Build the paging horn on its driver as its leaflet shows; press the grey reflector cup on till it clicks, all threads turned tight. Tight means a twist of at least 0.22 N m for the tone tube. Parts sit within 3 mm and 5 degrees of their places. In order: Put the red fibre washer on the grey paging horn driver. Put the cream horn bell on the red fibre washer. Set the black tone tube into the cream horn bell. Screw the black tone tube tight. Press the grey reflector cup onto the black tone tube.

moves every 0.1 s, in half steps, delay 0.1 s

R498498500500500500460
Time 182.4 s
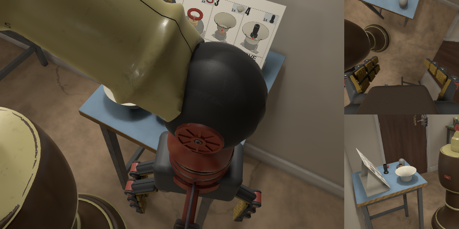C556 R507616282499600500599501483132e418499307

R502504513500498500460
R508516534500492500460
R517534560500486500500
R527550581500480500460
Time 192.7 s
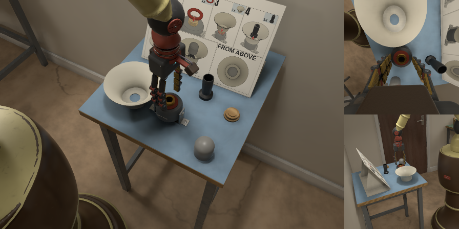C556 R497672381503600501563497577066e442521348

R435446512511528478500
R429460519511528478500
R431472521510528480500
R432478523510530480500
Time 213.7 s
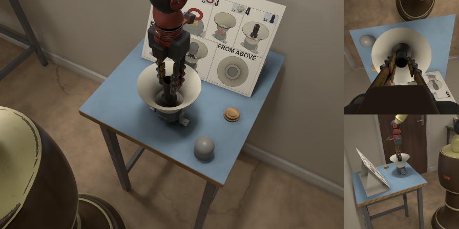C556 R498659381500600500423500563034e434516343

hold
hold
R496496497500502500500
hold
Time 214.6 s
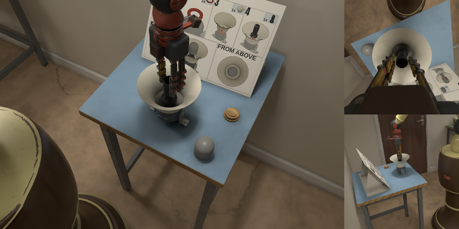C556 R498659381500600500433500574044e434516343

R498498498498400500500
R498496498498374500500
R498496500500372500500
R496496499500372500500
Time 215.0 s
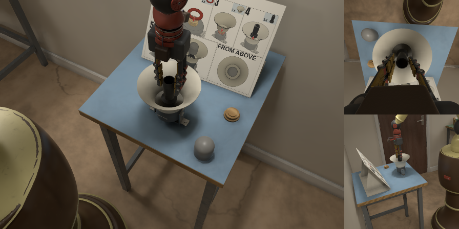C556 R498659381500600500404500530044e434517343

R496496497500370500500
R498494498500372498500
R498496498500372500500
R498498498498372500500
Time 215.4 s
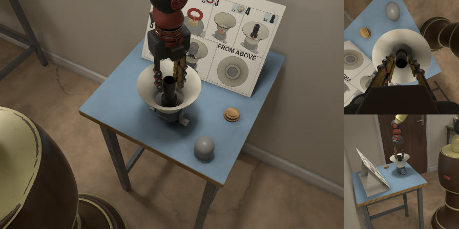C556 R498659381500600500417500444044e434516343

R498498500498370500500
R498496500500372498500
R496496497500372500500
R496496497500372500500
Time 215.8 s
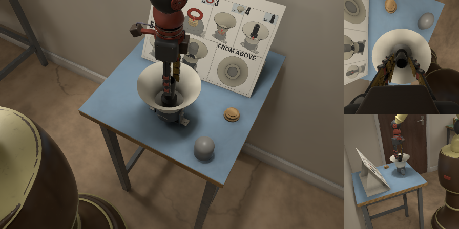C556 R498659381500600500491500400044e434516343

R498496498500370500500
R498496500500372500500
R496496497498372498500
R496496499498372498500
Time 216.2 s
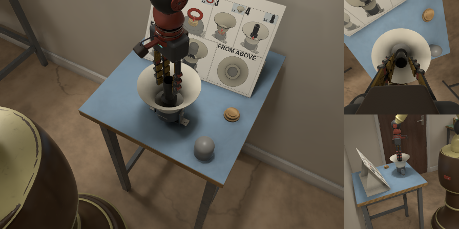C556 R498659381500600500572500430044e434516343

R496496499500370500500
R498498500500372500500
R500498498500372500500
R498498498500372498500
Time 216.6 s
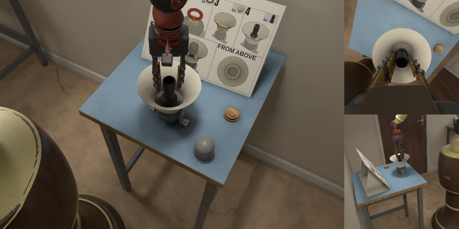C556 R498659381500600500599500512044e434516343

R498496498500370498500
R496496497498372498500
R496496499498372500500
R496496499500372500500
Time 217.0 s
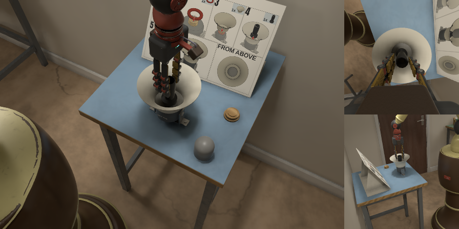C556 R498659381500600500553500585044e434516343

R498496500500378500485
R498496498500410498500
R498496498500450500500
R496498497500480500500
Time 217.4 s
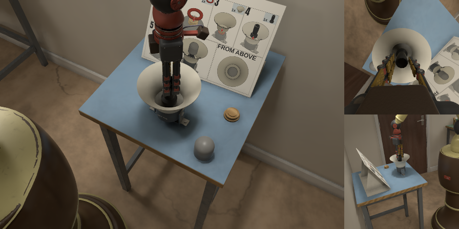C556 R498659381500600500477500597044e434516343

hold
hold
hold
hold
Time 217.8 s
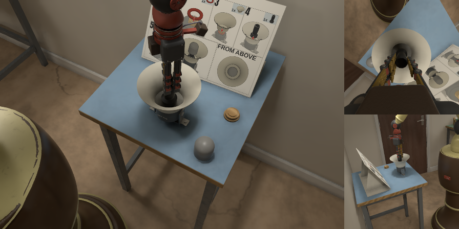C556 R498659381500600500468500595034e434516343

R496496497500500500493
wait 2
R499498496500550500500
R499498496500600500500
R499498496500628500500
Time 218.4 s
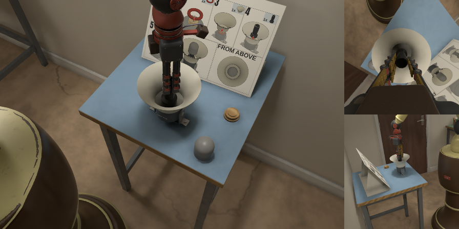C556 R498659381500600500488500599033e434516343

R497498495500630500500
R497498495502630500500
R497498495502630500500
R497498495502630500500
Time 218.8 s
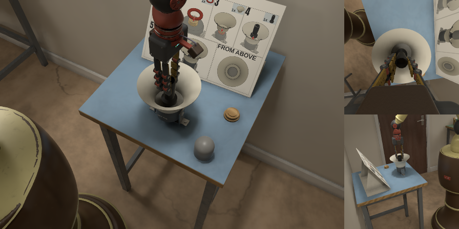C556 R498659381500600500569500572034e434516343

R497498495500632500500
R497498495500632500500
R497498495500630500500
R496498497502630500500
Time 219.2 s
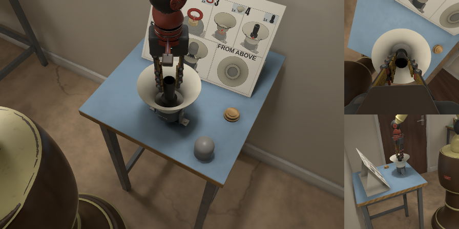C556 R498659381500600500600500492033e434516343

R496498497502630500500
R496498497502630502500
R496498497502630502500
R496498497502630502500
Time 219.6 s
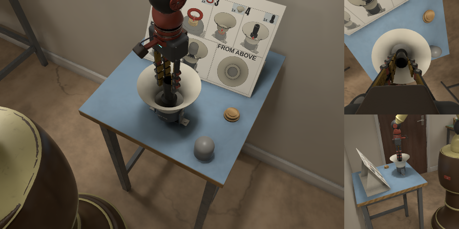C556 R498659381500600500557500418034e434516343

R496498497502630500500
R496496497502630500500
R496496497502630500500
R496496497502628500500
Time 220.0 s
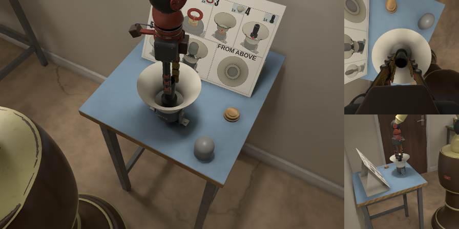C556 R498659381500600500471500404033e435516343

R496496497502628500500
R496496497502628500500
R496496497502630500500
R496496497502630500500
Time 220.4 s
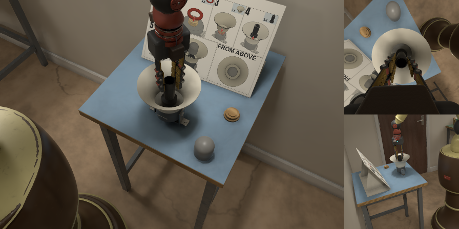C556 R498659381500600500407500462033e435516343

R498496498500630500500
R498496498500628500500
R498496498500622500510
R498496498500588500500
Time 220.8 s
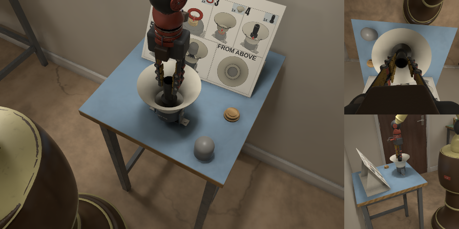C556 R498659381500600500412500548033e435516343

R498496498500550500500
R498496498500520500500
hold
hold
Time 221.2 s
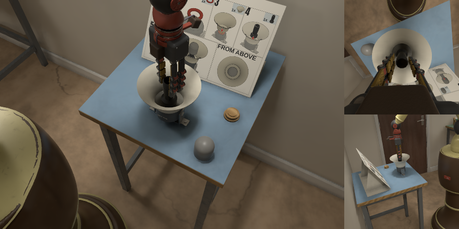C556 R498659381500600500433500574044e435516343

hold
hold
hold
R496496497500452500500
R496498497500402500500
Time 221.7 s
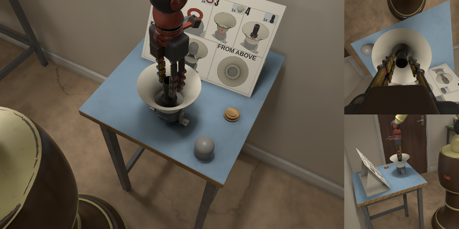C556 R498659381500600500433500574044e435516343

R498498498500374498500
R498496498500372498500
R498496498500370500500
R496496499498370500500
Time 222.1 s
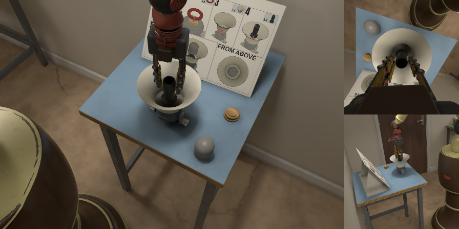C556 R498660381500600500400500508044e435515343

R498498500498372500500
R498496500500372500500
R498496498500372500500
R498496498500370500500
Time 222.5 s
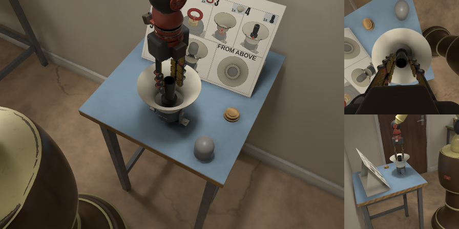C556 R498660381500600500431500427044e435516343

R496496497500370500500
R498496498500372500500
R498496498500372498500
R498496498498372498500
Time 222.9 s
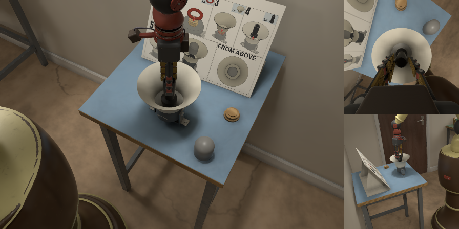C556 R498659381500600500513500401044e435515343

R496496497498372498500
R498496500498372500500
R498498500500370500500
R498498500500370500500
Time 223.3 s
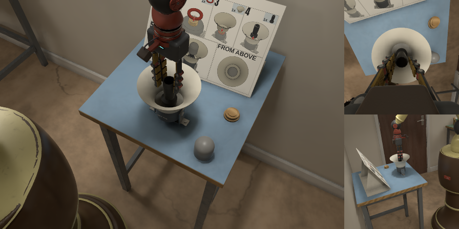C556 R498659381500600500585500448044e435515343

R498498498500372500500
R498496498500372498500
R498496498500372498500
R496496497498372498500
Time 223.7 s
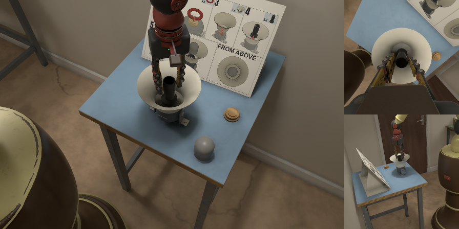C556 R498660381500600500594500534044e435515343

R498496500498372500500
R498496500500370500500
R498496500500370500500
R496496497500378498485
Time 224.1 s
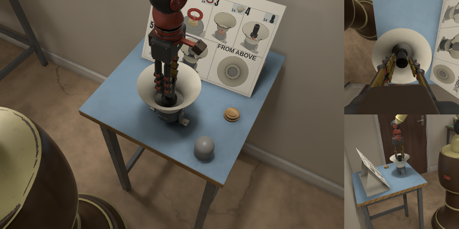C556 R498660381500600500533500594044e435515344

R496496497500412498500
R498496498500450500500
R498496498500480500500
hold
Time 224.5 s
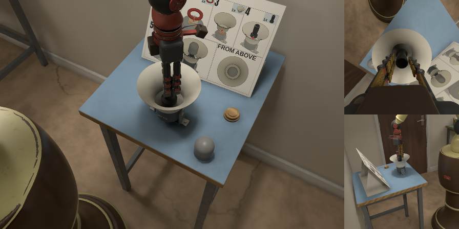C556 R498659381500600500471500596043e435515343

hold
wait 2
R498496498500500500493
hold
hold
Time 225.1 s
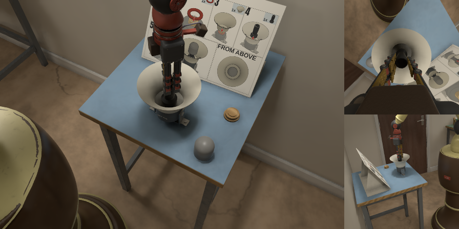C556 R498659381500600500468500595034e435515343

R498496498500550500500
R498496498500600500504
R498496498500628500500
R499496496500630500500
